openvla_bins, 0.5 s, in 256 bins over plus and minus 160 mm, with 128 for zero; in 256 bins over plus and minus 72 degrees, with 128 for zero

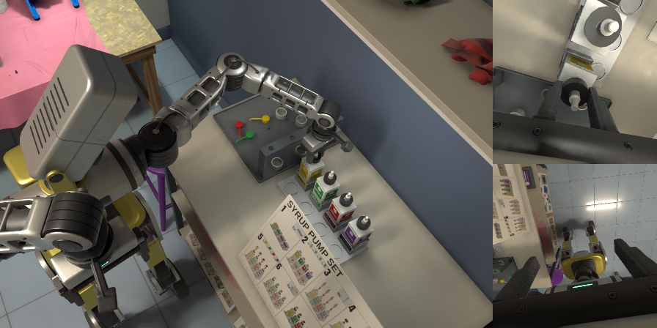R -219 182 722, -4 53 84, -78 51 -36, 110. L 214 -24 1378, -4 53 84, -80 48 -34, 36. Base. Camera 1302, 4 -53 -84

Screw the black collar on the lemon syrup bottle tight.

128 128 128 128 128 128 255 128 128 129 124 181 213 0 128 128 128
